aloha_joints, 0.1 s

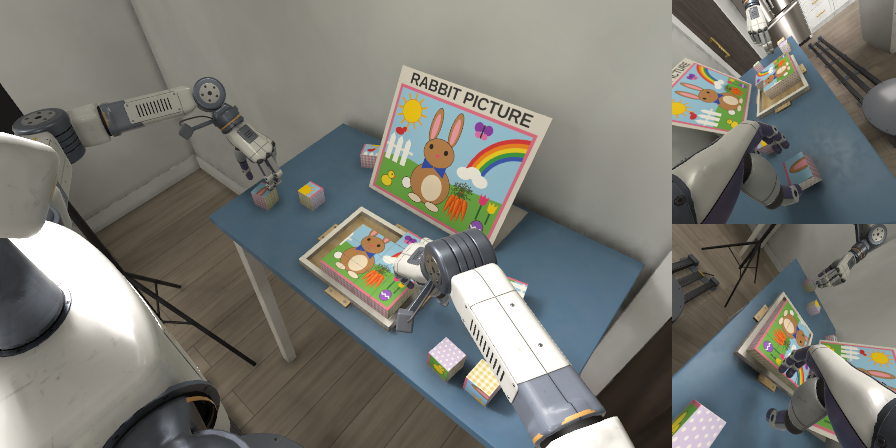R joints 83 57 -86 118 83 -56 -31, 498 -158 946, 31 -15 -94, 9 99 -13, 54, tips 15 12 124, 24 81 126, 7 82 126, -10 40 66, -22 39 60. L joints 75 70 -80 91 118 -68 -65, 512 337 928, 0 0 -100, -20 98 0, 54, tips 15 -12 125, 24 -81 125, 6 -81 125, -10 -41 66, -22 -39 60. Torso joints 676. Base. Camera 127 -376 1588, 44 52 -73, 69 -72 -10
[1.315, 1.223, -1.397, 1.596, 2.058, -1.191, -1.134, 0.56, 0.015, -0.012, 0.125, 0.024, -0.081, 0.125, 0.006, -0.081, 0.125, -0.010, -0.041, 0.066, -0.022, -0.039, 0.060, 1.443, 1.002, -1.507, 2.062, 1.453, -0.973, -0.540, 0.57, 0.015, 0.012, 0.124, 0.024, 0.081, 0.126, 0.007, 0.082, 0.126, -0.010, 0.040, 0.066, -0.022, 0.039, 0.060, 0.676, 0.000, 0.000, 0.000]

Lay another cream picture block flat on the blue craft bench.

[1.307, 1.219, -1.397, 1.588, 2.061, -1.192, -1.151, 0.56, 0.015, -0.012, 0.125, 0.024, -0.082, 0.125, 0.006, -0.082, 0.125, -0.010, -0.041, 0.066, -0.021, -0.039, 0.059, 1.357, 1.300, -1.496, 2.292, 1.332, -0.789, -0.573, 0.57, 0.015, 0.012, 0.124, 0.024, 0.081, 0.126, 0.007, 0.082, 0.126, -0.010, 0.040, 0.066, -0.021, 0.039, 0.059, 0.676, 0.000, 0.000, 0.000]
